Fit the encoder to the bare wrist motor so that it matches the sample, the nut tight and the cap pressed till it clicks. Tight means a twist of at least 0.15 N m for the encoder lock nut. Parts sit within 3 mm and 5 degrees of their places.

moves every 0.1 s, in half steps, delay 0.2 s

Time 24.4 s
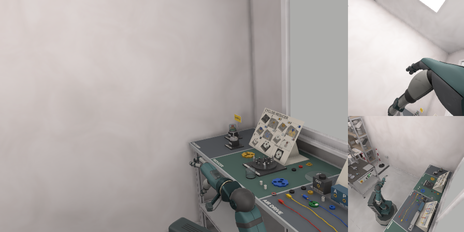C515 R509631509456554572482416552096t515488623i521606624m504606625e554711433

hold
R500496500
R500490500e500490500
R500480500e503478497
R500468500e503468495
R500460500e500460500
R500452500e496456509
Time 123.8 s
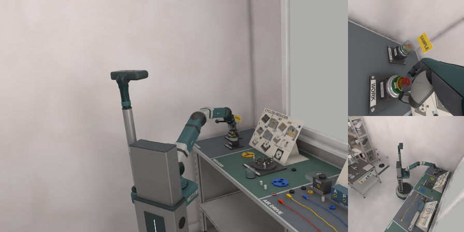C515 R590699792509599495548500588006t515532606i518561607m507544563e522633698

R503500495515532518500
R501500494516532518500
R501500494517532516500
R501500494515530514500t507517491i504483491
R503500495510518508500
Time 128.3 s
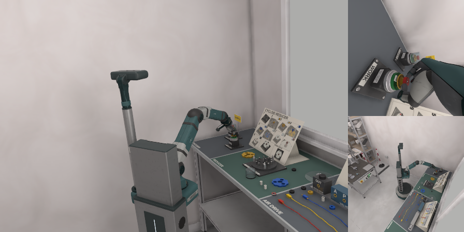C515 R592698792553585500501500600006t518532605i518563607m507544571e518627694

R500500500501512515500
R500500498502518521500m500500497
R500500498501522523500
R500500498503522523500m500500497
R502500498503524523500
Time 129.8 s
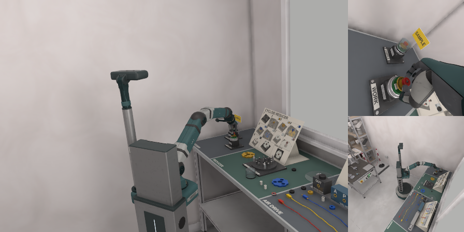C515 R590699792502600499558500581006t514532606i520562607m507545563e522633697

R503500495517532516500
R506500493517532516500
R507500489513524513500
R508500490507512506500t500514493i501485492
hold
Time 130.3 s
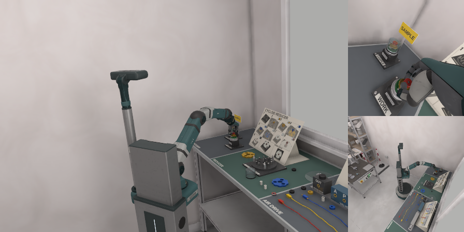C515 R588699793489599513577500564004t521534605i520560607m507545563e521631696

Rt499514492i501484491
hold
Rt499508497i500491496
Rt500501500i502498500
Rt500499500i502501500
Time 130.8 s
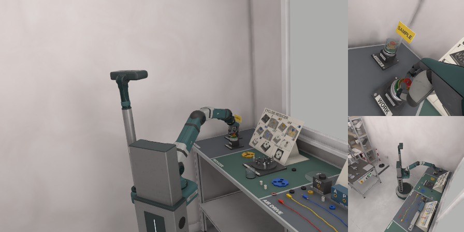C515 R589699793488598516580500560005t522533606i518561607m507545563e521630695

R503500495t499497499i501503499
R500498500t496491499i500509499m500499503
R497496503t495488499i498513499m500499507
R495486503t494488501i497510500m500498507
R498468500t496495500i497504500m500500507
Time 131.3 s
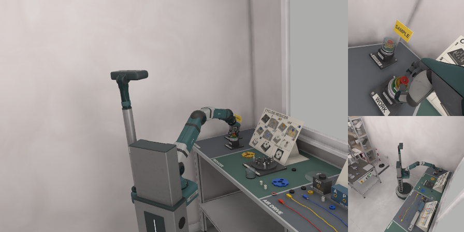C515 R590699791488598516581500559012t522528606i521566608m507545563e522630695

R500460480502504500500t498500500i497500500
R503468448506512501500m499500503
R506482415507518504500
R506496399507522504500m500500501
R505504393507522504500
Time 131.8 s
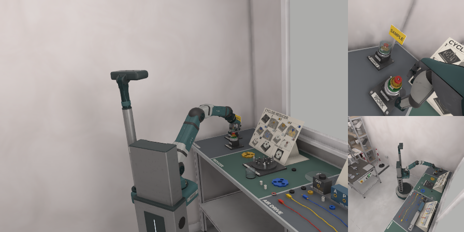C515 R590691785488597520584499555025t516519606i517575607m506543573e520624690

R504506390509524504500m500500501
R502506388510524502500
R502506388510524502500
R504506390507524504500
R506506391507526504500
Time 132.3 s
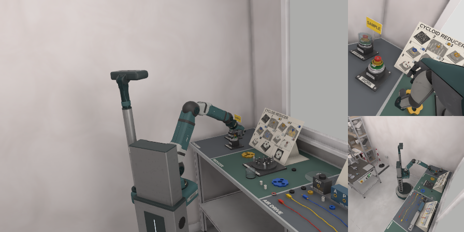C515 R590692757491594532593497536025t516519606i517575607m506543574e512610673

R506506389510526502500
R504506388510528502500
R507506387510528502500
R507506387510530502500
R506506389510530502500
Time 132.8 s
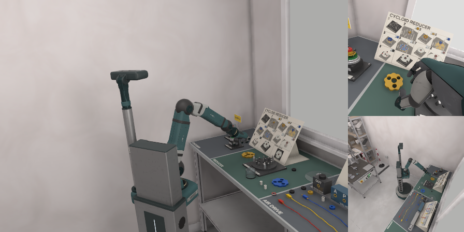C515 R591693732497591541599497514025t516519606i517575607m506543574e503602658

R506506389510530500500
R507506387510532500500
R505506386510532500500
R507506387509532498500
R507506385509534498500
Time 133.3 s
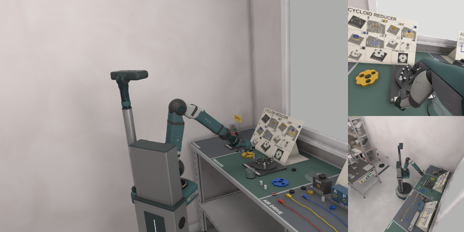C515 R592695700511586550598498483025t516519606i517575607m506543574e494599648

R508506383511536498500
R508506383511536498500
R507506387509536498500
R503504394509534498500
R501504412507528497500
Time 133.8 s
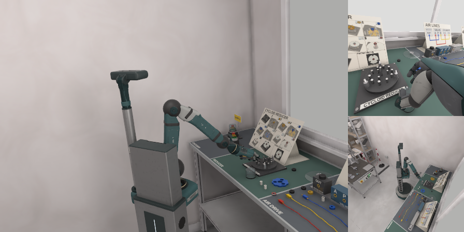C515 R593696672529580553588499453025t516519606i517575607m506543574e487598643

R502502437505520497500
R502502462502512498500
hold
R500500492
R501500496
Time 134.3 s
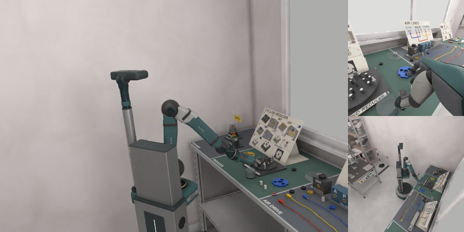C515 R593697655540576551578501437025t516519606i517575607m506543574e485597642

hold
hold
hold
R500498500
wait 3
Rt500499501i500501502
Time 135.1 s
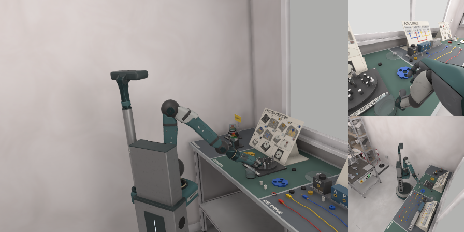C515 R593697655540576550578501437025t516519606i517575607m506543574e485597642

Rt501495508i499507510m500501511
Rt503485516i501519517m499510532
Rt499475516i502524514m498538547
Rt499475508i504519506m498560537
Rt499484501m499552518
Rt498492498i503505499
Rm500510499
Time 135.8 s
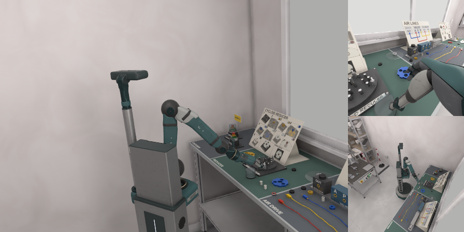C515 R593697655540576550578501437078t517496625i518601625m504576623e485597642

Rm500503500
hold
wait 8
R498508516500496500500t500511502i500491501m500493500
R497518534500490500500m500488500
R494526546500488500500t500510501i500492501m500489500
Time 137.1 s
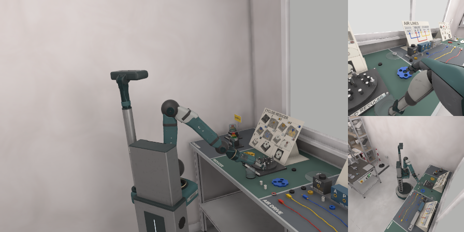C515 R593697655540576550578501437096t515488623i521605624m504606625e485597642

R493530552500486500500t500506500i500494500m500495500
R491536549500486500500t500501500i500498500m501500500
R493542541500490500500t500510501i500492501m500496500
R496540526500494500500t500502500i500499500m500497500
R499536512t500510501i500494501
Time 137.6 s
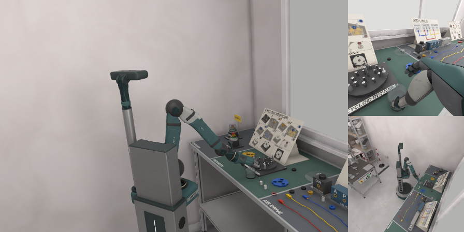C515 R592703666535577554584500446079t515500624i521593625m504595625e491598643

R499530504t500497500i500502500
R500524502
R500514500t500495499i500503499
hold
R498500500
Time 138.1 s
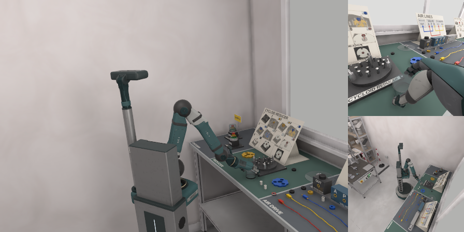C515 R591712669533577555586500448070t515506625i521590626m504592626e501600645

hold
hold
hold
Rt500506500i500494500m500495500
hold
Rt500506500i500494500m500495500
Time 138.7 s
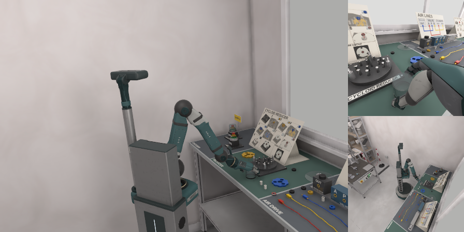C515 R591713669533577555585500448075t515502624i521592625m504592626e502600645

Rt500505500i500494500m500495500
Rt500505500i500494500m500495500
Rt500505500i500495500m500495500
Rt500504500i500495500m500495500
Rt500499500i501500500m500495500
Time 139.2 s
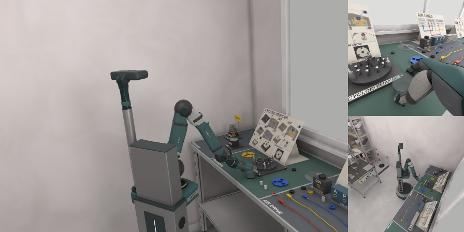C515 R591713669533577555585500448057t515511624i521582625m504583626e502600645

R500500500500500500500m500495500
Rt501515499i500491499m500496499
Rt502533494i499480497m500492498
Rt503544487i499473494m500488496
Rt503542488m501487496
Rt504542487i499471493m501484496
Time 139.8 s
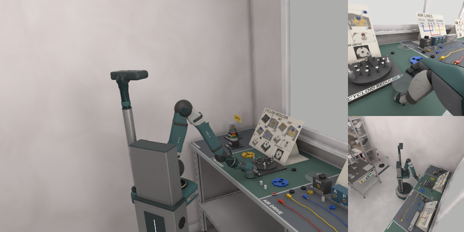C515 R591713669533577555585500448052t515513624i521579625m504579625e502600645

hold
hold
hold
R502480502
R501460506500498500500
R502446529500492500500
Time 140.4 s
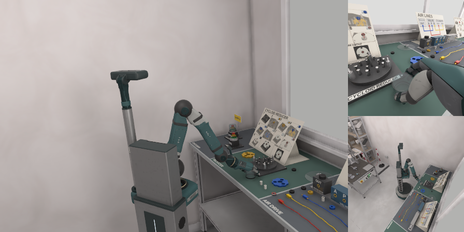C515 R591713669533577555585500448051t515514624i522579625m504579625e502600646

R503442558500486500500
R504450585500480500500
R501458598500476500500
R499462606500476500500
R497464608502476500500
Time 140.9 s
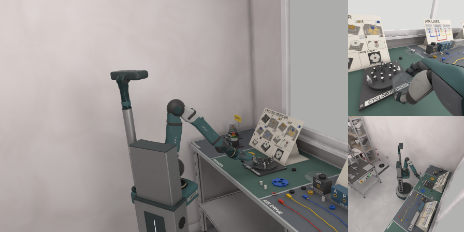C515 R592701680528577558590500456051t515514625i522579625m504579625e491598645

R496464610502478500500
R496464610502478500500
R496464610502478500500
R496464610500478500500
R496466612500480500500
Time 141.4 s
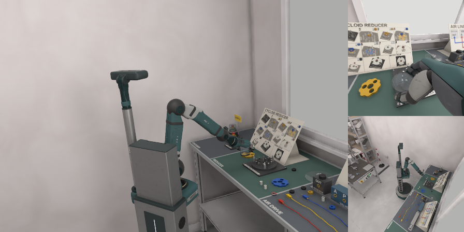C515 R591691707515577562597500476051t515514625i522579625m504579625e492598648

R496474612502480500500
R497482614502482498500
R497488614502482498500
R495494614502482500500
R495496614502484500500
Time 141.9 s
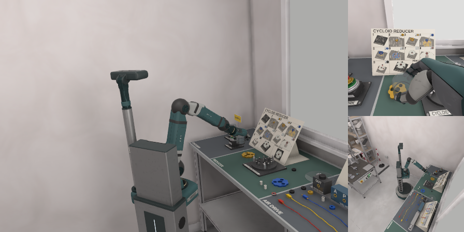C515 R591683736504577564600500494051t515514625i522579625m504579625e499600656

R497496616502484500500
R497496616502486500500
R497496616502486500500
R497496614500486498500
R497498608500488498500
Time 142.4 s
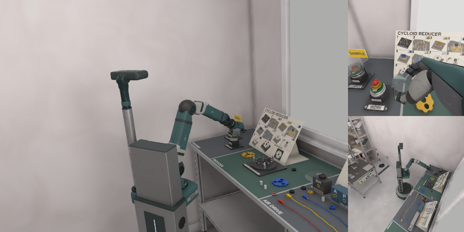C515 R590681765494577564600501508051t515514625i522579625m504579625e508607670

R496502593502490500500
R496512563502494500500
R497518532
R500514510
hold
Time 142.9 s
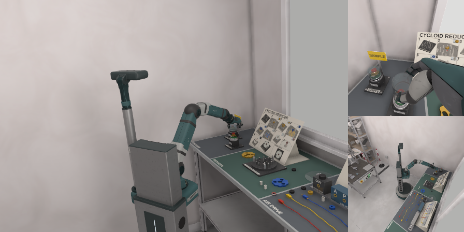C515 R589682790488577562598501518051t515514625i522579625m504579625e514616684

hold
R500500500
R500502500
R500512500
R502524500
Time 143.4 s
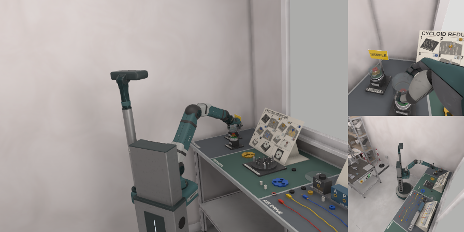C515 R589684792488577563598501518051t515514625i522579625m504579625e515618685

R502534500
R500538500
R500538500
R500534500
R500526500
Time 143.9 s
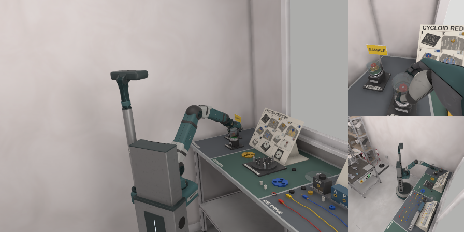C515 R589691792488577563598501518051t515514625i522579625m504579625e516619687

R500518500
R500514500
R500516500
R500516500
R500520500
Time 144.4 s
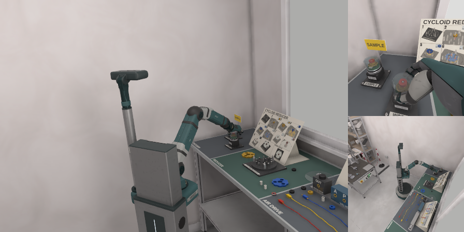C515 R589696792488576563598500518050t516514625i522579625m504579625e517621688

R500520500
hold
R500510502
R500502502
R500496502
